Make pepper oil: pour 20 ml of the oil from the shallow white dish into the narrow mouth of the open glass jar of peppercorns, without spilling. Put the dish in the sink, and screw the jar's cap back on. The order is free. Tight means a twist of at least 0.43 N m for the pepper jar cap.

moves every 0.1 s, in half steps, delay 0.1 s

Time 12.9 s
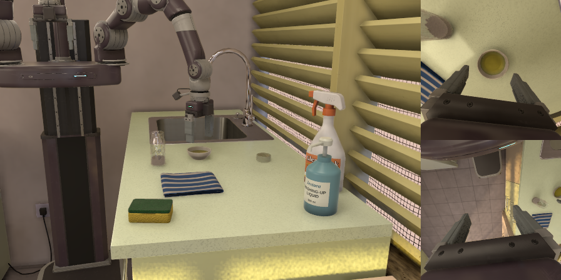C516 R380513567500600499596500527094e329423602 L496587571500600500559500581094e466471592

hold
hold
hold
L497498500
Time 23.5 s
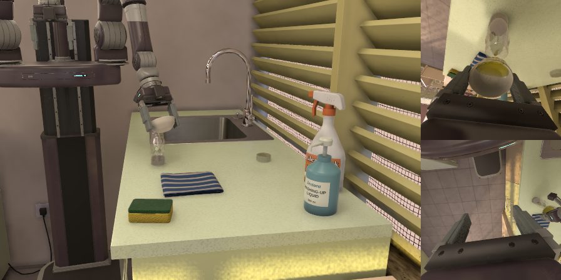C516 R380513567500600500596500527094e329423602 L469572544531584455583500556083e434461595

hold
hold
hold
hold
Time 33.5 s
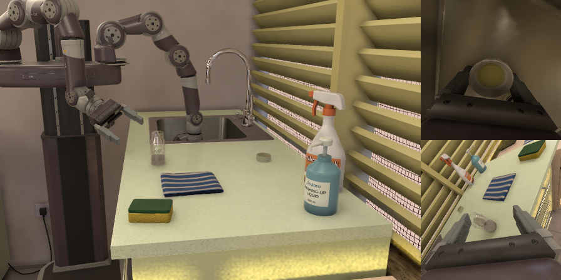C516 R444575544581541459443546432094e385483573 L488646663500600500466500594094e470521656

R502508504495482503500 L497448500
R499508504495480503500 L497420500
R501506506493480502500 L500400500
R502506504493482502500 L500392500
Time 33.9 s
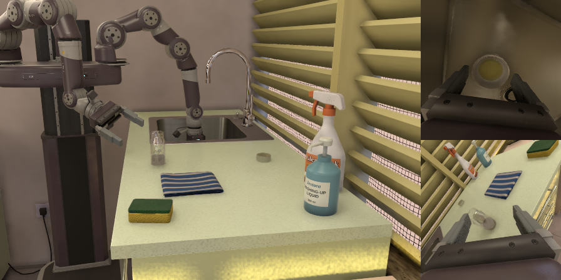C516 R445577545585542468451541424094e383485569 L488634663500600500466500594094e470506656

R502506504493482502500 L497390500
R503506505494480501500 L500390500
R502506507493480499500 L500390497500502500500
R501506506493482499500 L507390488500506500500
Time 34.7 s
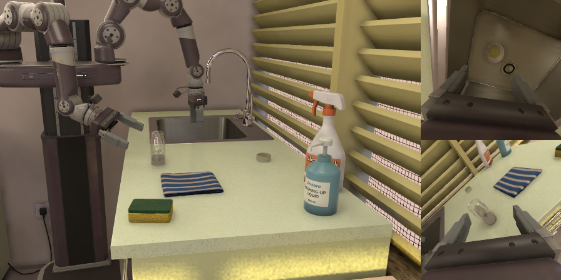C516 R447580547591539487473531409094e380491563 L492591656504600501475500597094e463469647

R503504505491480495500 L555472410500530490500
R503506505491482495500 L557488407499530489500
R502506504491482495500 L557496405499530489500
R501506506491482495500 L557500405497528487500
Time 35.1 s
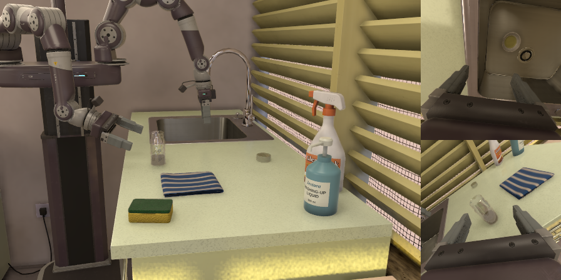C516 R448582547593536497486526404094e378495560 L504586638511599501496499600094e465468635

R501504506491482495500 L557500405497528487500
R501504506491484492500 L557500405497526487500
R501504506491484492500 L555498403496524486480
R499506507491484492500 L555498403496522486500
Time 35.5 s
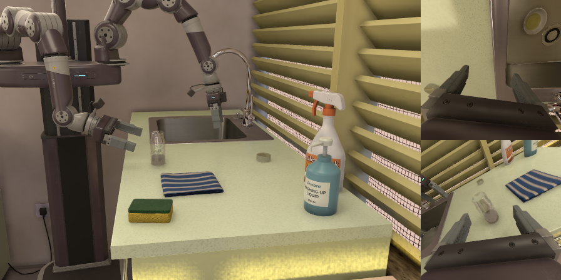C516 R448583548594532506500520402094e377499557 L517587619519598498515499599094e469473624

R501504506492484491500 L558498403496520486500
R501504506490484490500 L557500405496518486500
R501502506490484490500 L555500403494518488500
R501502506490486490500 L555498403494516488500
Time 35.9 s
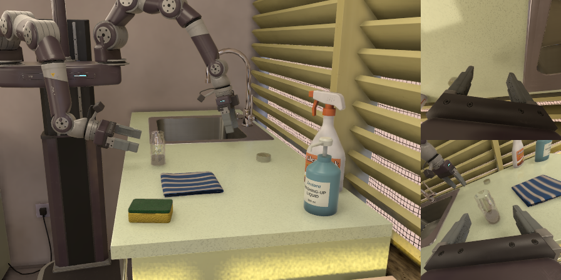C516 R449585549595527515512513402094e375505556 L529587599527596493528499596074e471479614

R501504506490486490500 L555498403493516487500
R499504504489486488500 L555498403493516487500
R499504504490488487500 L553498406494514488500
R499504504493490489500 L544498420495510491500
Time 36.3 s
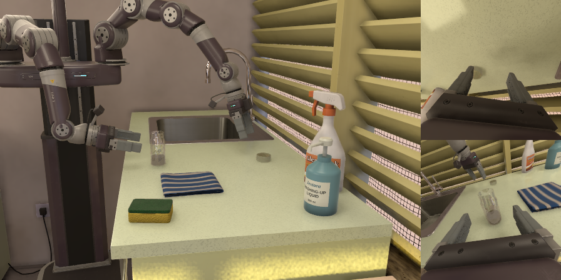C516 R449586550595521523523504403094e374511554 L542587580533593487539500592074e474489606

R499502504495492493500 L532498441495508491500
L518498468
R497498503498498499500
hold
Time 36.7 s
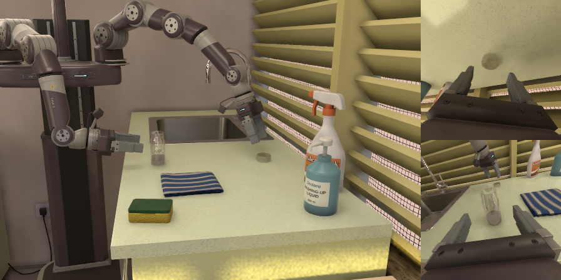C516 R450587550595518527527500404094e373513554 L548588569536592483543500590074e475494602

hold
R515506504500500500484 L501516498
R534516509 L507538498
R545520514 L510552498
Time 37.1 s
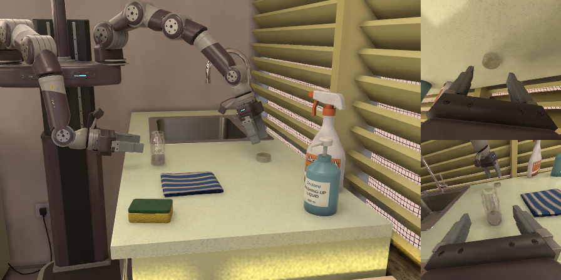C516 R452588551595518527528500404078e374517556 L548590569537591483543500590074e476498602

R550520515500502500500 L514552496
R549516516 L512544494
R541514516 L509534495
R524506509 L504516498
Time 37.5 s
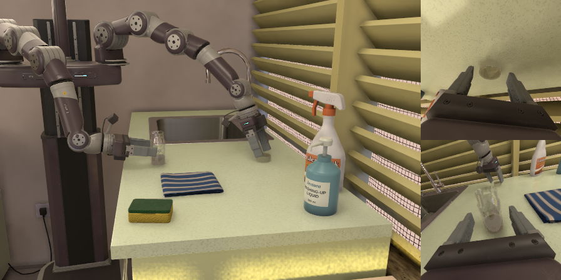C516 R463592554595518527528500404078e377525562 L552601568536592483543500590074e477511602

hold
hold
R496498502498500499461 L496496502500500500471
hold
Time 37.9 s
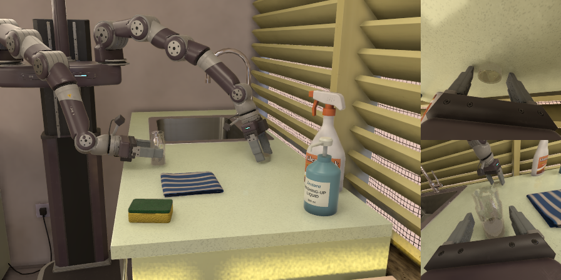C516 R465593554595518527527500404076e377526563 L552602567537591483543500590074e477512602

R499498502500500500500
hold
hold
hold
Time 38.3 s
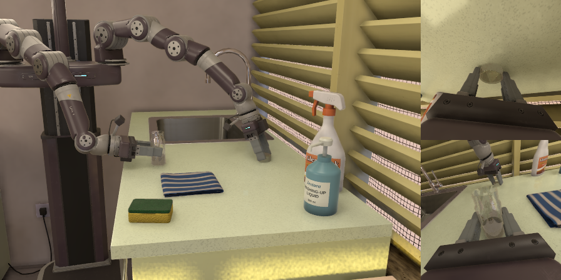C516 R465593554595518527527500404047e377526563 L553602567537591483543500590048e477513602

hold
hold
hold
hold
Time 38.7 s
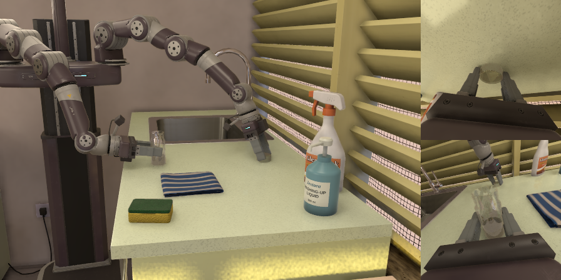C516 R465593554595518527527500404047e377526563 L553602567537591483543500590048e477513602

hold
hold
hold
hold
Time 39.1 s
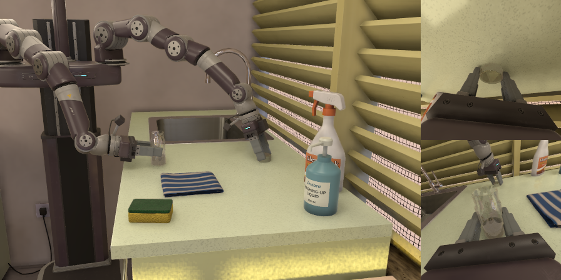C516 R465593554595518527527500404047e377526563 L553602567537591483543500590048e477513602

L490474500
L478452498498502499500
L449438492498506496500
R495498503e500500500 L417438492498508496500e460400496
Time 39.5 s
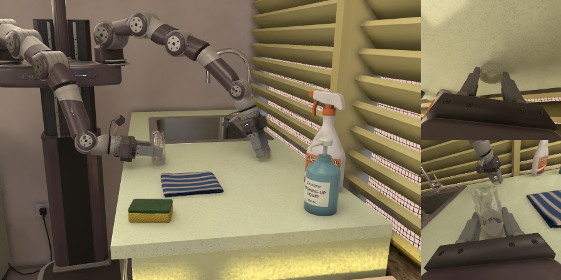C516 R465593554595518527527500404047e377526563 L550597567537591482544500590048e475501601

L401438489498510496500
L396440488498512496500
L398444489497514497500
L399444488497514497500
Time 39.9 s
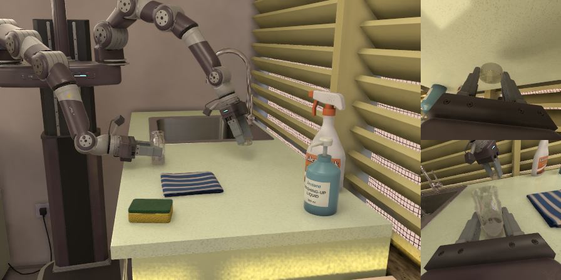C516 R465593555595518527527500404047e378526563 L530584564539589477550500586048e464481601

L399446488497514497500
L398448486498516496500
Re501502498 L396456485498516496500e450436495
L396462482498518496500e450446495
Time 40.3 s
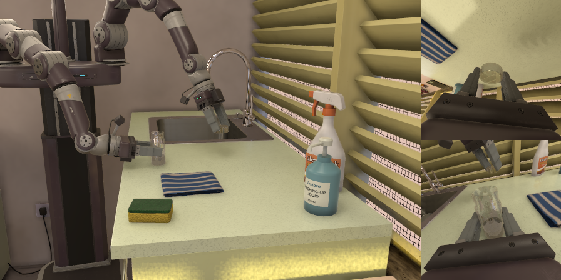C516 R465593555595518527527500404047e378526563 L510574561539587471559500581048e452466601

L396472482495518496500e447460498
L396480482495520496500
L397490484495522496500
L399496485494522495500
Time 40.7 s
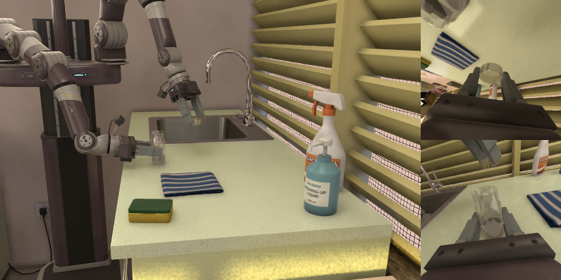C516 R465593555595518527527500404047e378526563 L489569557538585464569499572048e441459601

L399502485493524497500
L402504485493524497500
L416504489494520498500
L437502492494516498500
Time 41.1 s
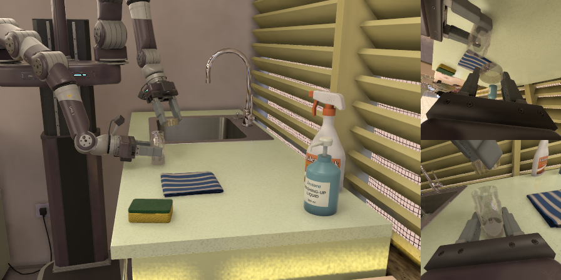C516 R465593555595518527527500404047e378526563 L470570554535582454580500560048e433458600

L464500494
L484500497500504500500
hold
hold
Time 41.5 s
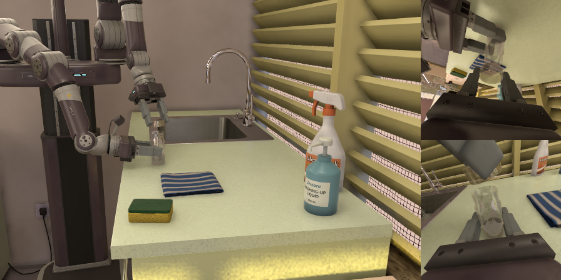C516 R465593555595518527527500404047e378526563 L464570552533581452583500556048e431458599

L494504508496500499500
L491510514494500498500
L489514517494500495500
L487514516494500495500
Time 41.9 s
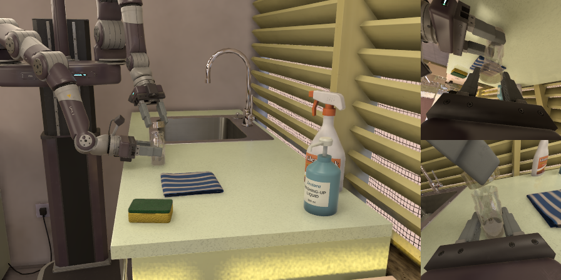C516 R465593555595518527527500404047e378526563 L463572554534579449583500556048e432460599

L491514511
L496512505
L500510500
L500506497
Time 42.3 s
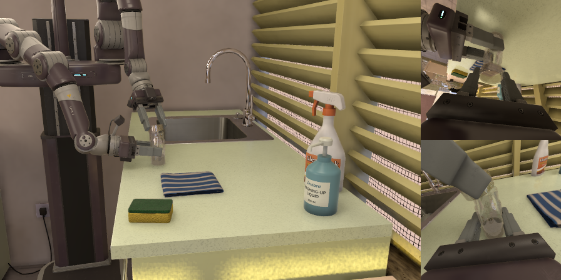C516 R465593555595518527527500404047e378526563 L462575555535578448583500556048e432463598

L501504496502500501500
L502506494506500502500
L503506493511500506500
L503504493514500509500
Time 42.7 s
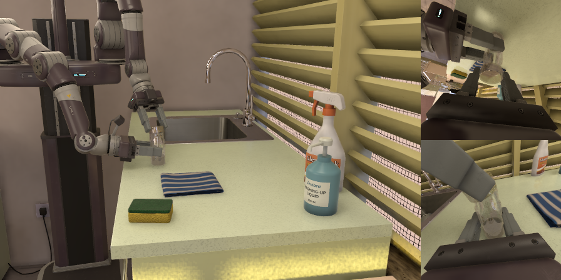C516 R465593555595518527527500404047e377526563 L462576554534579449583500556048e433463597

L502502494517500511500
L501500496518500512500
R497498503 L500500497517500511500
L498500499514500509500
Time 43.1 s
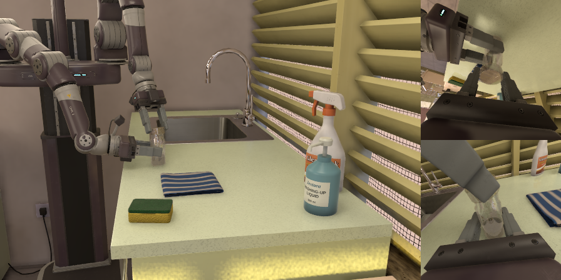C516 R465593554595518526527500404047e378526563 L463577553526588460583500556048e434461596

L497500500509500505500
L496500502506500502500
L496500502
hold
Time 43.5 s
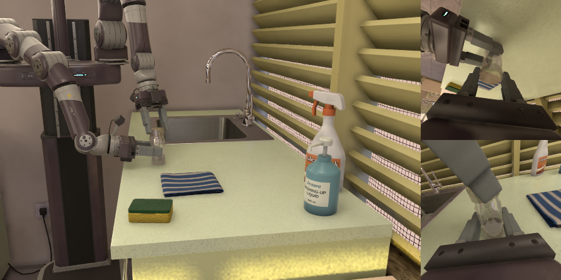C516 R465593554595518527527500404047e378526563 L463577554523591466583500556048e435461595

L497498500500500500500
hold
hold
L496502502
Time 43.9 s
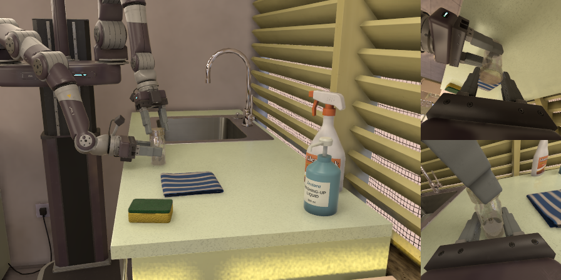C516 R465593554595518527527500404047e378526563 L463577554523591467583499556048e435461594

L496506502
L497506503
L497504503500500500518
hold
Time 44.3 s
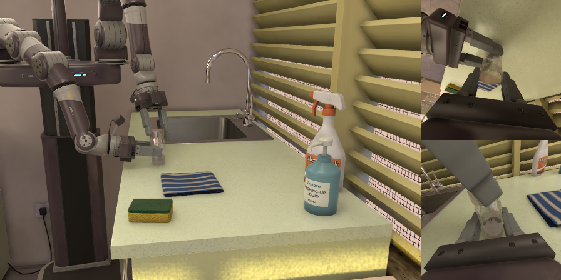C516 R465593554595518527527500404047e378526563 L463578554523591466583499556050e435462594

hold
hold
L496498502
L496500502506500505500
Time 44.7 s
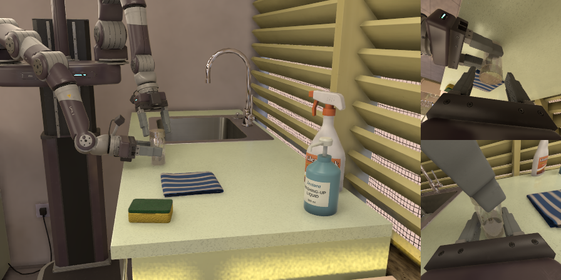C516 R465593555595518527527500404047e378526563 L463579554523591467583500556066e435462594

L497500500514500511500
Re501502498 L499500502521500515500e519496474
L499500502527500517500
L497502503530500520500
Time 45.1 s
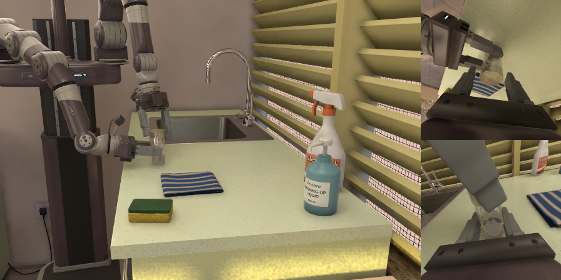C516 R465593555595518527527500404047e378526563 L463579554515596477583500556066e438461590

L499498502530500520500
L497498503526500516500
L496498502518494512500
L496498502511472509500
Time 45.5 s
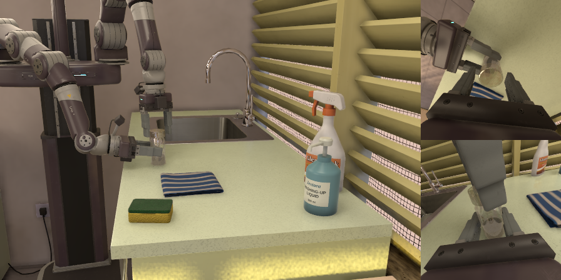C516 R465593554595518527527500404047e378526563 L463580554502600497583500556066e441464586

L497498500503444503500
L499498502501418498500
L497498503501402498500
L499498502500394500500
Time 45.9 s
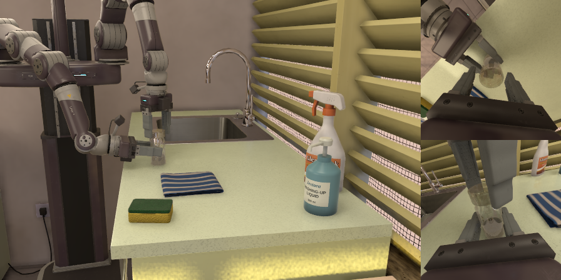C516 R465593554595518527527500404047e378526563 L463580554500600500550500587066e441464585

L497498500498390499500
L497496500498390499500
L496496502500392500500
L497498503500392500500
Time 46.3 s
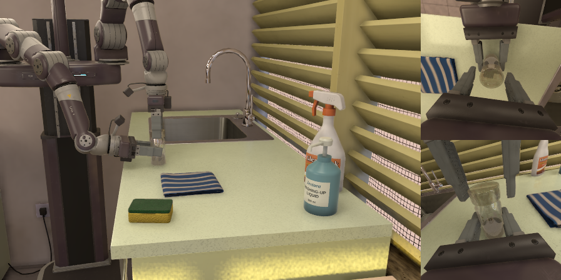C516 R465593554595518527527500404047e378526563 L463580554500600500474500597066e441464585

L497500503501392498500
L499498502501392498500
L497498500500392500500
L497498500500392500500
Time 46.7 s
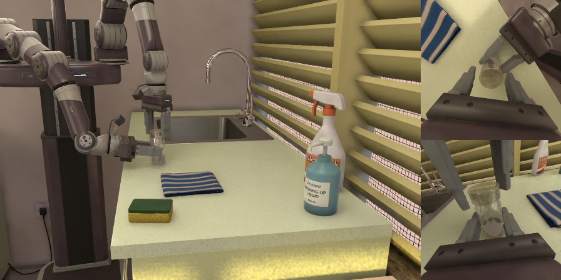C516 R465593554595518527527500404047e378526563 L463580554500600500414500551066e441464585

L496498502500394500500
L497496503501408498500
L499498502501426498500
L497498500498456499500
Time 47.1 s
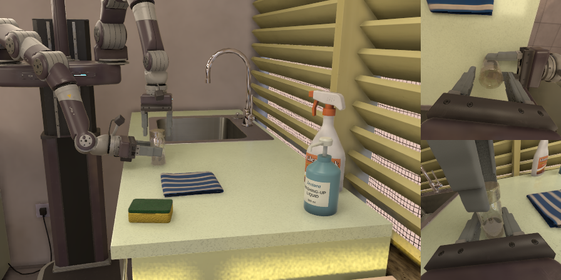C516 R465593554595518527527500404047e378526563 L463580554500600500402500483066e441464585

L497498500498484499500
hold
L497498503500502500474
hold
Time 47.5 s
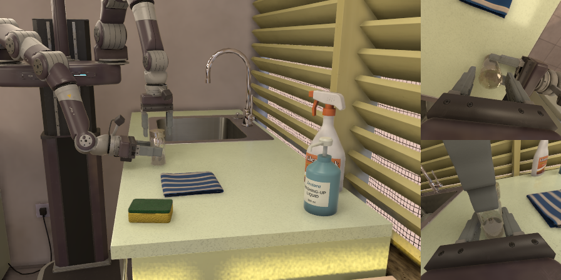C516 R465593554595518527527500404047e378526563 L463580554500600500405500470066e441464585

hold
hold
hold
L497498500500500500492
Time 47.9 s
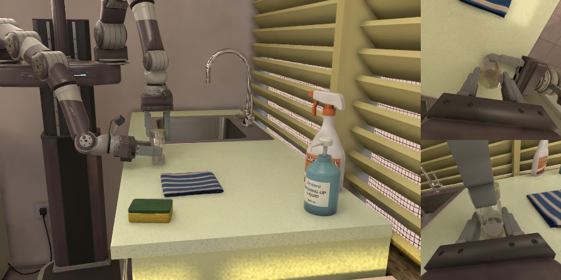C516 R465593554595518527527500404047e378526563 L463580554500600500405500470048e441464585

hold
hold
L499498502500514500500
L499498502500540500500
